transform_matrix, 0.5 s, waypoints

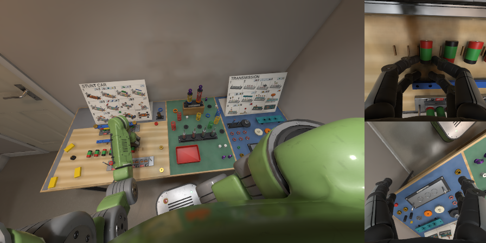R 112 -566 178, 0 0 -100, 68 73 0, 126, tips 18 -74 147, 18 74 147, -18 74 147, -18 -74 147. L 497 200 27, 1 5 -100, 19 98 5, 20, tips 18 19 147, 18 -18 147, -18 -16 146, -18 14 147. Base. Camera 99 -22 791, 52 -16 -84, -29 -96 0
right matrix: -0.731 0.683 0.000 0.112 0.683 0.731 -0.001 -0.566 0.000 -0.001 -1.000 0.178; gripper: 0.126; thumb: 0.018 -0.074 0.147; index: 0.018 0.074 0.147; middle: -0.018 0.074 0.147; ring: -0.018 -0.074 0.147
left matrix: -0.982 0.186 0.006 0.497 0.186 0.981 0.047 0.200 0.002 0.047 -0.999 0.027; gripper: 0.020; thumb: 0.018 0.019 0.147; index: 0.018 -0.018 0.147; middle: -0.018 -0.016 0.146; ring: -0.018 0.014 0.147
base: 0.000 0.000 0.000

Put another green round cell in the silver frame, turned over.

right matrix: -0.731 0.683 0.000 0.112 0.683 0.731 -0.001 -0.566 -0.001 0.000 -1.000 0.178
left matrix: -0.982 0.186 0.006 0.494 0.186 0.981 0.047 0.200 0.003 0.047 -0.999 0.034; gripper: 0.005; thumb: 0.018 0.017 0.146; index: 0.018 -0.015 0.146; middle: -0.018 -0.015 0.146
